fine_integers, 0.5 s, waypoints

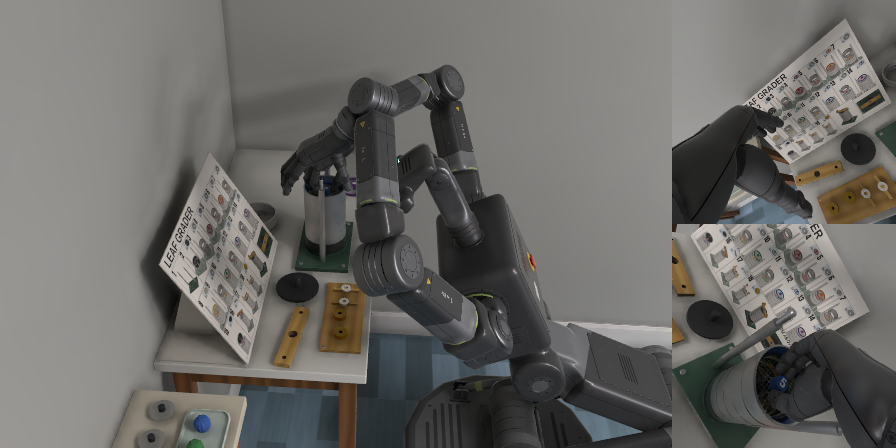R 486 -176 179, 8 -11 -99, 90 43 3, 22, tips 15 28 124, 21 65 125, 4 64 126, -12 60 121, -28 62 110. L 476 71 350, 0 0 -100, -100 0 0, 96, tips 15 12 123, 21 -106 124, 4 -106 125, -13 -107 122, -28 -104 102. Base. Camera 343 1272 1132, 7 -81 -59, -100 -8 0
48635,-17630,17938,16039,25448,-771,2160,1548,2803,12418,2121,6491,12528,369,6434,12584,-1204,5974,12136,-2790,6227,10953,47642,7067,35009,22214,-22204,-37,9600,1505,1198,12309,2111,-10565,12424,401,-10618,12530,-1255,-10691,12154,-2814,-10436,10223,0,0,0

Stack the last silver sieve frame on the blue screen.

48631,-17617,19115,16037,25447,-769,2820,1557,2501,12421,2122,6805,12525,361,6890,12505,-1204,6873,12136,-2790,7027,10953,47645,7059,35010,22209,-22198,-35,9600,1503,1197,12309,2111,-10565,12424,402,-10619,12530,-1256,-10691,12154,-2815,-10436,10223,-3,-8,2
